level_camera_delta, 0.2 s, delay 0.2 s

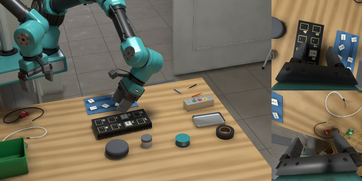R -400 799 1443, 0 100 0, -68 0 -73, 94. L -101 867 1382, -59 79 -19, -30 1 95, 61. Camera 947, -3 51 86, 100 5 0

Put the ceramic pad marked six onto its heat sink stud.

R500500500 L486461515500500500519
